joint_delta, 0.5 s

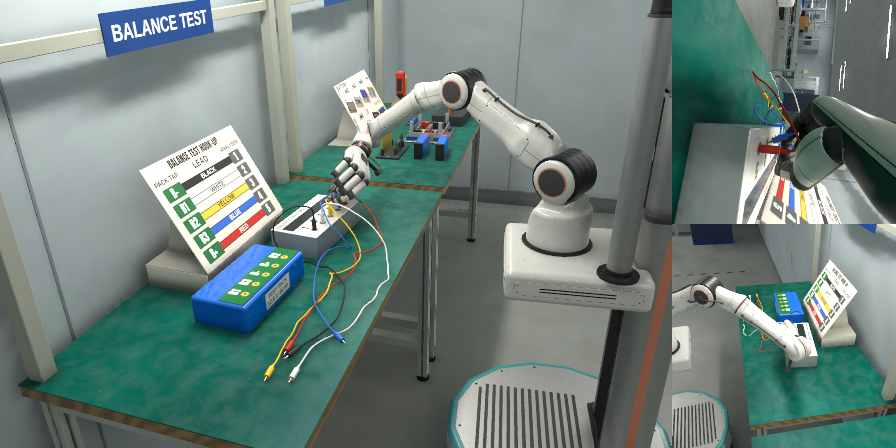R joints 33 54 69 17 123 126, 692 -118 100, 61 58 -54, -60 78 16, 0, tips 24 58 155, 26 78 157, 9 61 105, -14 57 94, -30 55 84. Torso joints 467. Base. Camera 229 1411 756, 26 -87 -42, -96 -26 -5

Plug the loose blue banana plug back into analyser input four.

R500499502501499499501t501503498i501493497m499500499r500500500l500500500 B500500500
